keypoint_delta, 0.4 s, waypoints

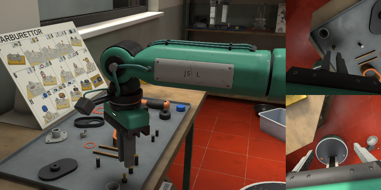R 336 145 1359, 0 100 0, 60 0 80, 110. L -32 342 546, 1 100 0, -52 0 86, 16. Base. Camera 404, 0 34 94, 100 -1 0

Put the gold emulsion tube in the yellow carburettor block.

R500500500 L495529498499500500500500500
